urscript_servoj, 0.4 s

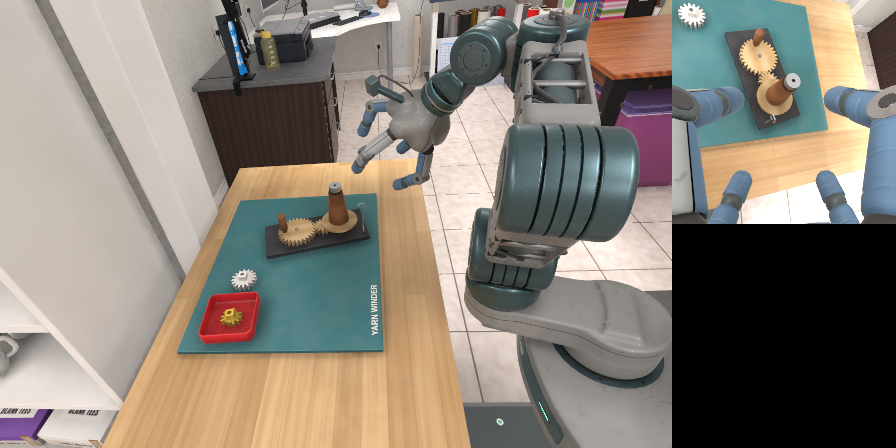R joints 19 86 -43 132 -70 50 102, 396 -255 248, 51 -39 -77, -70 -70 -12, 99, tips 0 -59 157, 59 0 158, 0 59 157, -59 0 157. Torso joints 559. Base. Camera 414 386 607, 10 -78 -62, -99 -5 -10
servoj([0.3343, 1.5031, -0.7537, 2.3021, -1.2143, 0.8799, 1.7843])
rq_move(97)
set_thumb([0.000, -0.059, 0.157])
set_index([0.059, 0.000, 0.158])
set_middle([0.000, 0.059, 0.157])
set_ring([-0.059, 0.000, 0.157])
set_torso([0.559])
set_base([0.000, 0.000, 0.0000])

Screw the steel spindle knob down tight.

halt
